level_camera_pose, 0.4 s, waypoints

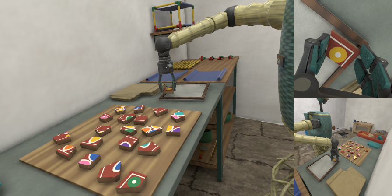R 79 277 982, 0 100 0, -100 0 5, 58. Base. Camera 344, -4 31 95, 99 13 0
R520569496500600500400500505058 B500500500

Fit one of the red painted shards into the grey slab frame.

R519571496501600500400501504047
